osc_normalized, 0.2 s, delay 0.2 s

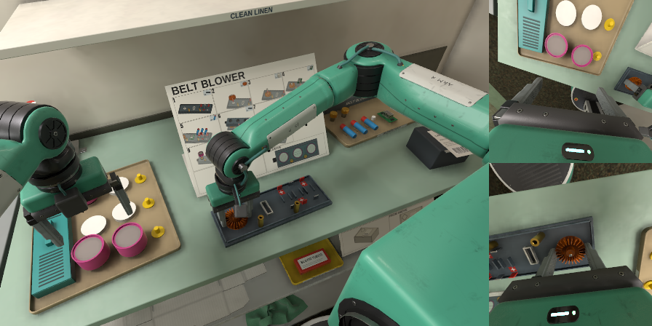R 464 121 28, 0 0 -100, 14 99 0, 56. L 491 390 187, 0 0 -100, 0 -100 0, 110. Base. Camera 96 294 610, 62 -35 -70, -52 -85 -4

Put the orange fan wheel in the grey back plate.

[0.000, 0.000, 0.000, 0.005, 0.004, 0.000, -0.20, 0.000, 0.000, 0.000, 0.000, 0.000, 0.000, -1.00, 0.000, 0.000, 0.000]
